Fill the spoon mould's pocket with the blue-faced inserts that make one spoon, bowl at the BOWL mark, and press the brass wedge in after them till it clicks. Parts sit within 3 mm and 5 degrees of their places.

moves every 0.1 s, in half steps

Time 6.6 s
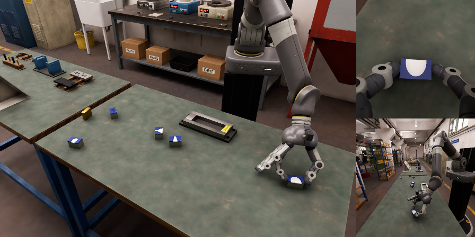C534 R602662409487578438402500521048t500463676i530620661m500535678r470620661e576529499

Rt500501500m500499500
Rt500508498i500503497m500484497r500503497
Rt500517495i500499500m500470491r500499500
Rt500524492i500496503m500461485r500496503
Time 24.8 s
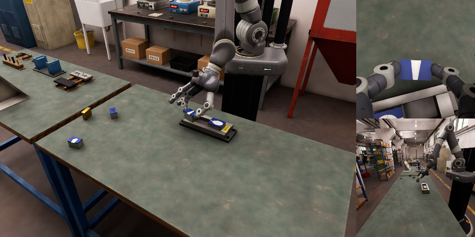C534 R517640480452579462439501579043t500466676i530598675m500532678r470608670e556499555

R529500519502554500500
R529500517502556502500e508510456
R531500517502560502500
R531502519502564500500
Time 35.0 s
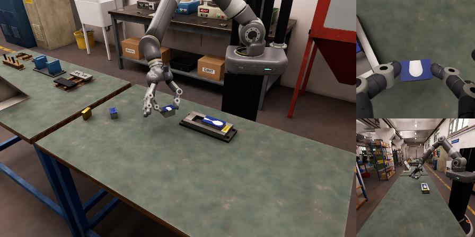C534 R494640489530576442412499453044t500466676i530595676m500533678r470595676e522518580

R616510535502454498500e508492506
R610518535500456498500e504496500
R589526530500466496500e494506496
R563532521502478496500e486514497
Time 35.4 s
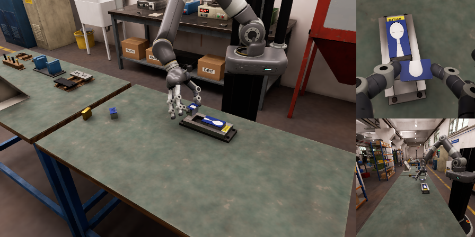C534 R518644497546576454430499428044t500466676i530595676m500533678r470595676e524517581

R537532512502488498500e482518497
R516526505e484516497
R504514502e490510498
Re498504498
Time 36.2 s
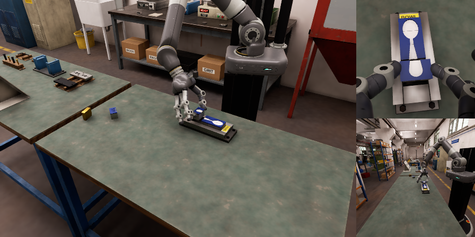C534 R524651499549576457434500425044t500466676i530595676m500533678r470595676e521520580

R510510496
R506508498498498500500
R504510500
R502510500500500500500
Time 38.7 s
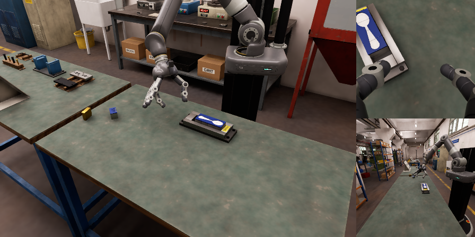C534 R493641503524576439407500464081t500447676i530623658m500551678r470623658e527515586

R393494519500570502500i500502498
R397498516500570502500
R399500516500572502500
R399500514500574502500i500502498
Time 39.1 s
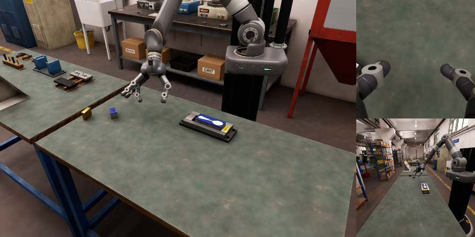C534 R469640507489576436402501517081t500447676i530622659m500551678r470625657e529513589

R398500512500572502500i500503497
R404502510500570502500
R408502508502570502500
R410502508502570502500e464542538
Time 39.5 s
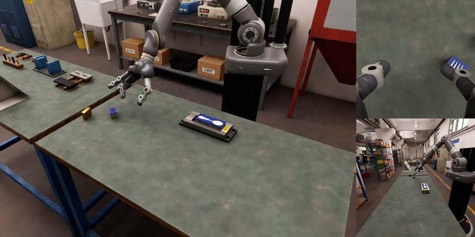C534 R447640509459577451424501565081t500447676i530622659m500551678r470625657e527515589

R410500506500568502500i500504496e455548526
R404498506500570504500e456544492
R406500502500572502500e456538452
R406502498500572502500e457538426
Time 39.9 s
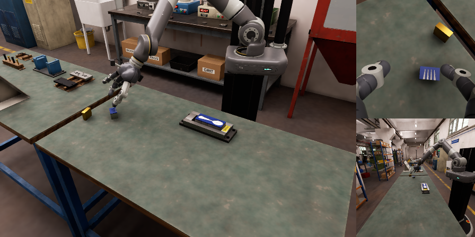C534 R428640511441576474462501592081t500447676i530622659m500551678r470625657e518524587

R406504498502572502500e456546412
R412510500502570502500e456556408
R418512497502564502500e458566408
R432514497504552502500e465568421
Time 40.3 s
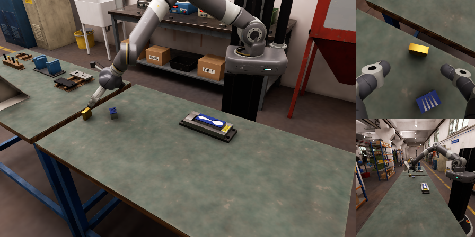C534 R406642512436576510517501598081t500447676i530622659m500551678r470625657e508536569

R448518498504538502500
R468520499502522502500
R486518499
R496510500
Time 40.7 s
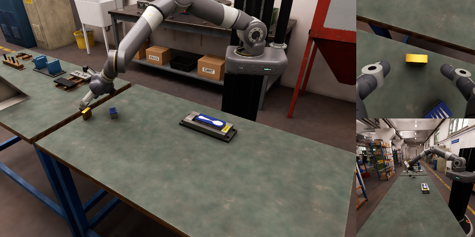C534 R399646512438576520531500595081t500447676i530622659m500551678r470625657e504546560

hold
hold
hold
R492508502t500503500i500503497m500497500
R482516507t500505500m500495500
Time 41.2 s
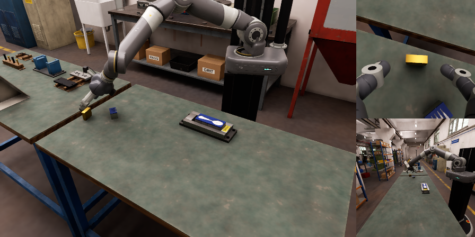C534 R399647512438576520531500595081t500447676i530622659m500551678r470625657e503548559

R476528511t500505500m500495500
R472532511t500505500i500503497m500495500
R476536511t500505500m500495500
R482538507500502502500t500505500m500495500
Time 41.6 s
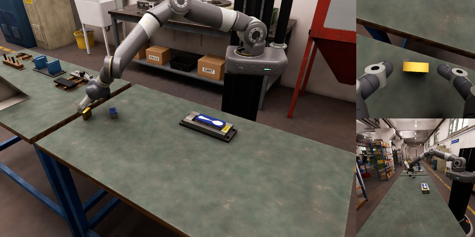C534 R393654515438576520531500595069t500453676i530621660m500545678r470625657e501555559

R490534504t500505500m500495500
R496526500t500505500m500495500
R500516500t500505500m500495500
R500510500t500505500m500495500
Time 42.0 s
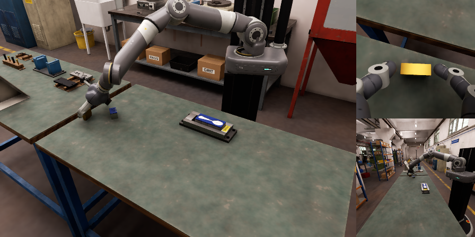C534 R392660515438576521532500595058t500458676i530621661m500539678r470625657e499559557

R500504500t500505500m500495500
Rt500505500m500495500
Rt500505500m500495500
Rt500505500m500495500
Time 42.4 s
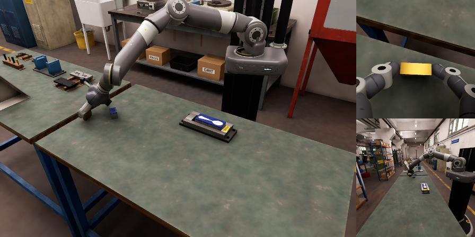C534 R392661515438575521532500595048t500463676i530621661m500534678r470625657e499559557

Rt500505500m500501500
Rt500505499m500492498r500499501
Rt500513496i500500499m500478493r500494505
Rt500521493i500497503m500464487r500493506
Rt500523492i500494505m500463486r500492506
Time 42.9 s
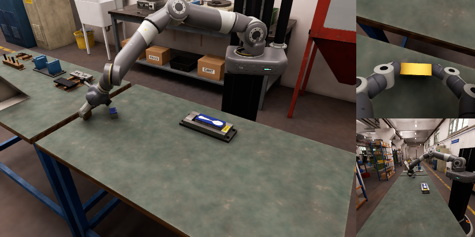C534 R392661515438575521532500595043t500466676i530619662m500533678r470622659e499559557

Rt500524492i500494505m500463486r500492506
Ri500493505r500492506
R500494500i500494504r500492505
R502484500i500496503r500492505
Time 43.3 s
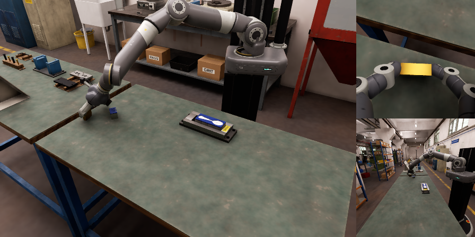C534 R392661515438576521532500595042t500467675i530610669m500532678r470611668e499559557

R506468500i500495503r500492505
R518448497500498500500r500492505
R534434495500494500500i500499501r500492505e519440525
R556434492500480500500i500497501r500493503
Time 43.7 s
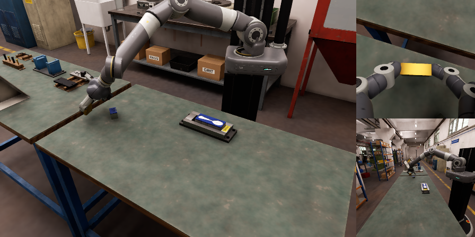C534 R395651514437575519529500596042t500466675i530606671m500532678r470601674e502550560

R578444493500464498500
R592458492500452498500
R600472492500442498500i500496502r500498501e547422578
R604484492500436498500i500494503e546438584
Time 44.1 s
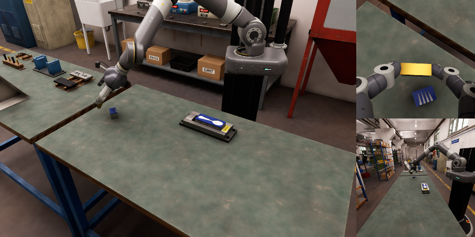C534 R414641512434575497495500600042t500466675i530602673m500532678r470596675e512531575

R604490492500434498500e545450580
R604494492500432496500e541462574
R602496492500430496500i500497501
R600498492500430498500
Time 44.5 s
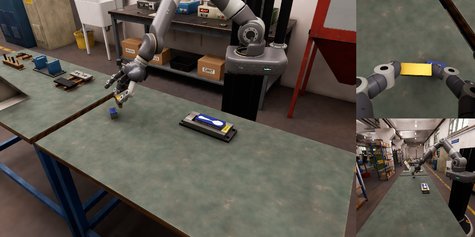C534 R437639509445576466446499584042t500466675i530596676m500532678r470595676e521521591

R598500492498432498500
R598500492498432496500
R596500492500430498500
R596500490500430498500
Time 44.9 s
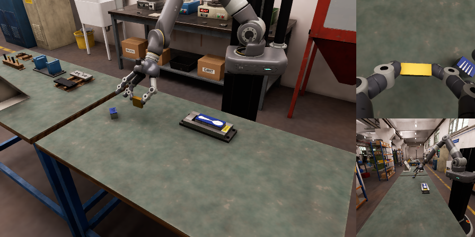C534 R459639507469576443411498546042t500466675i530595676m500532678r470595676e529514593

R594500492498430498500
R594500492498430498500
R594502492500430496500
R594502490500430496500
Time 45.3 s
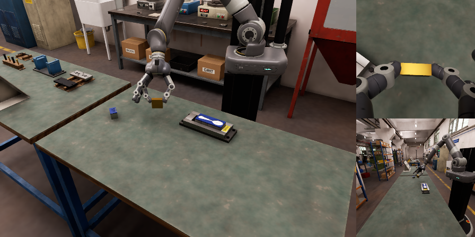C534 R481640505502576435400499495042t500466675i530595676m500532678r470595676e530513591

R592502490500432498500
R592502488500430498500
R592504488500430496500
R586508488500434496500
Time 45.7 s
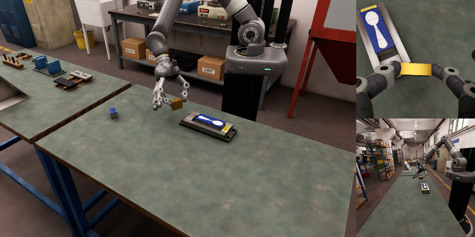C534 R502641503535576445416500446042t500466675i530595676m500532678r470595676e526515587

R580510489500440498500
R568514491500450498500
R554516492500462498500
R532514495500480498500
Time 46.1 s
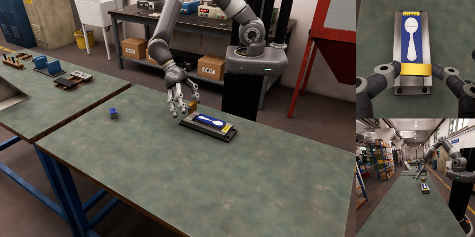C534 R516643502552576461440500420042t500466675i530595676m500532678r470595676e522519581

R516512497500492498500
R506506500
R502502500
hold
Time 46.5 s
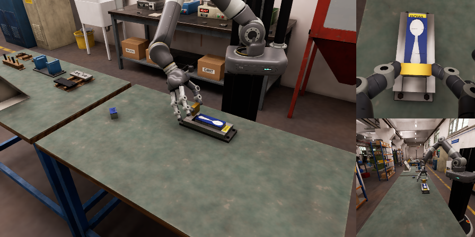C534 R519646501555575464445500416042t500466675i530595676m500532678r470595676e520520580

hold
R500504500
R500510500
R500512500
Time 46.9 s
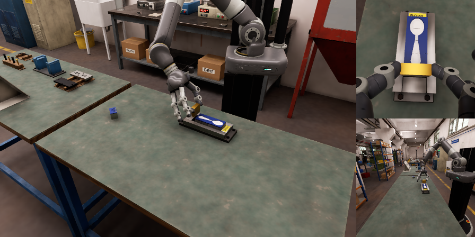C534 R520647501555575464445500416042t500466675i530595676m500532678r470595676e519521580

R500512500
R500518500
R502524500
R502526500
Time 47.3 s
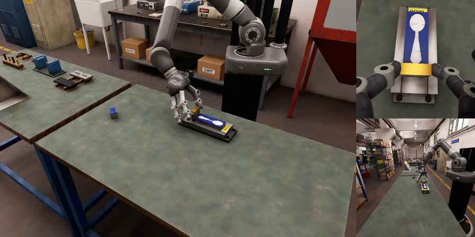C534 R520652501555575464445500416042t500466675i530595676m500532678r470595676e517524579

R502522500
R500518500
R500518500
R500516500500500502500
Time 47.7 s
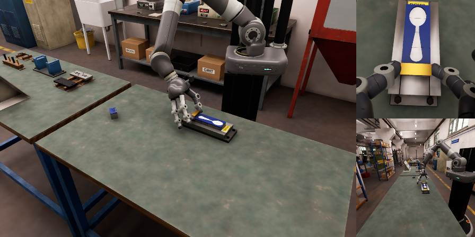C534 R520657501556575464445500416042t500467675i530595676m500532678r470595676e514528578

R500516500
R500518500
R500520500
hold
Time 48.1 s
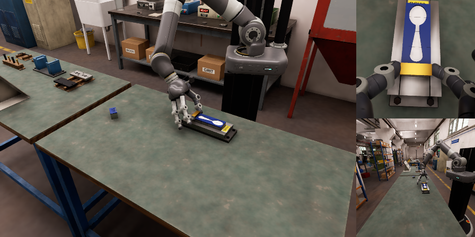C534 R520657501555575464445500416042t500467675i530595676m500532677r470595676e514528578

hold
hold
R498510500
R498502500
R500498500
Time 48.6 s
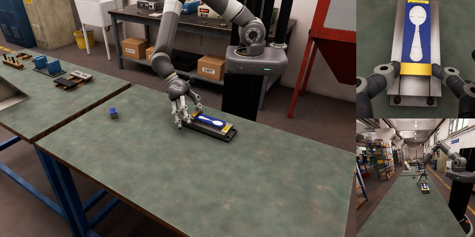C534 R520657501555575464445500416042t500466675i530595676m500532677r470595676e514528578

R500494500
R500492500
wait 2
R500496500t500512497m500481495
R502498500t500501500m500499500
Rt500499500m500501500
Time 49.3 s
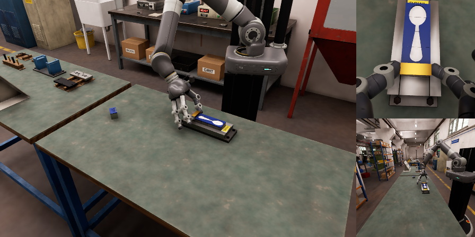C534 R520657501555576464445500416044t500465676i530595676m500533678r470595676e514527578

R502496500t500497500m500502500
R502488500t500497500m500503500
R498478502t500492500i500509496m500507500r500509496
R494460506t500484500i500519490m500516500r500518490
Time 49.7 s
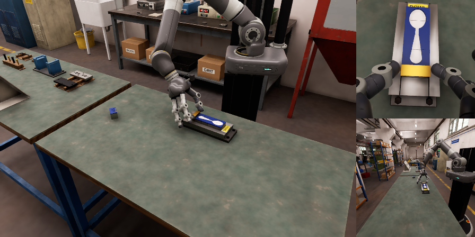C534 R520655501555576464445500416050t500463676i530595676m500536678r470595676e516525579

R488444508t500482500i500519489m500518500r500519489
R481432513i500515490m500513500r500516489e535466519
R473426517i500510492r500513490
R465430523i500509492r500509492
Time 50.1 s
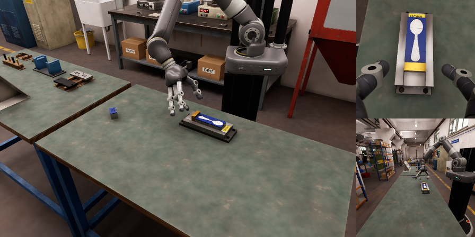C534 R516639504554576464445499416085t500445676i530618663m500554678r470618662e524517582

R463438524i500507494r500506495
R469454521
R479470515t500499500
R488484508
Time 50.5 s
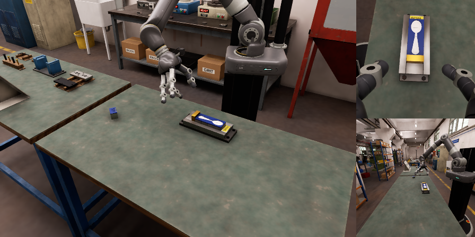C534 R509629508554576464445500416087t500444676i530625657m500554678r470624657e529513584

R496496502
hold
hold
hold
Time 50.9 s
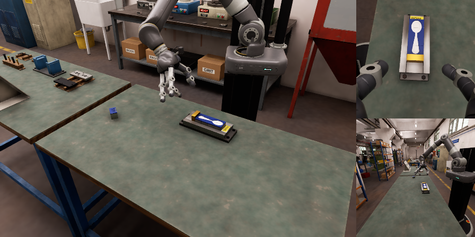C534 R509628509555576464445500416087t500444676i530625657m500554678r470624657e529513584

hold
hold
hold
hold
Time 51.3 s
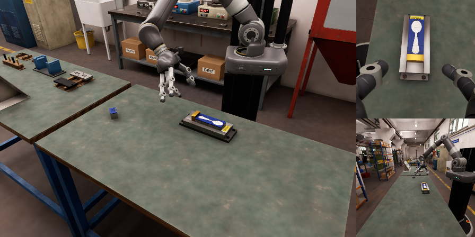C534 R509628509555576464445500416087t500444676i530625657m500554678r470624657e528513584

hold
hold
hold
hold
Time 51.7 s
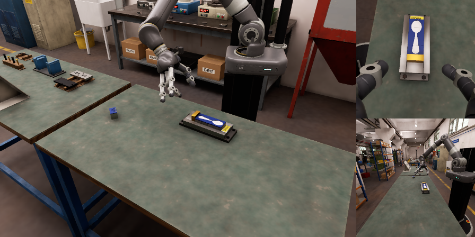C534 R509628509555576464445500416087t500444676i530625657m500554678r470624657e528513584

done
